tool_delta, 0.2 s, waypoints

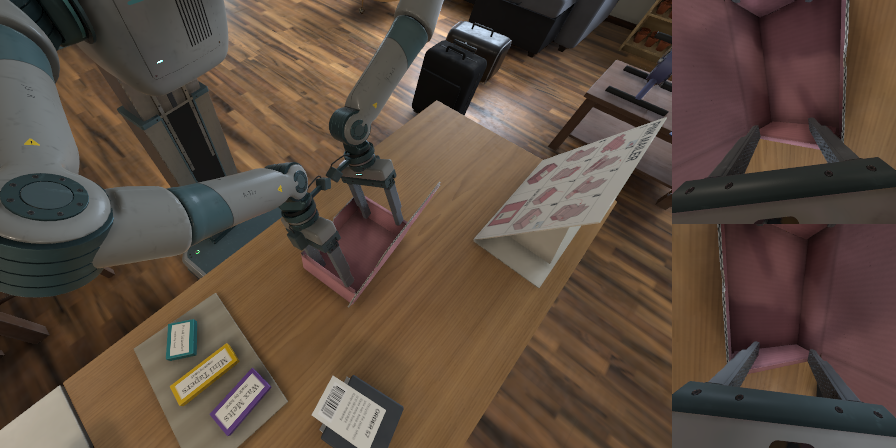R 7 677 292, 36 88 -30, 65 -47 -60, 90. L 133 676 450, 37 89 -28, -73 46 50, 89. Base. Camera 740, 2 85 53, 100 -2 0

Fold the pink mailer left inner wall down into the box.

R492486516506495504498 L493515517495495496498 B500500500
